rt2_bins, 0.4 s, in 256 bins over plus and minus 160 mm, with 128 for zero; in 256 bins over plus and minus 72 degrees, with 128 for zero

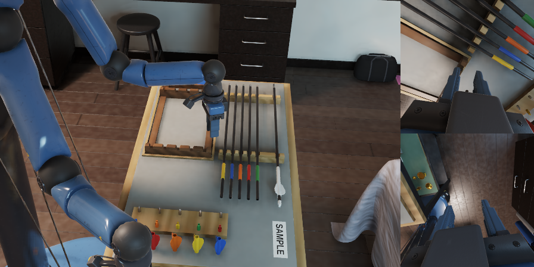R 447 -598 206, 0 -1 -100, 0 -100 1, 54. L 558 155 139, 2 -2 -100, 34 -94 2, 29. Base. Camera 625 -1285 1229, -6 79 -61, 100 9 1

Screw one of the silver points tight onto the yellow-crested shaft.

0 124 205 116 128 128 128 184 137 150 127 127 127 158 203 128 128 128
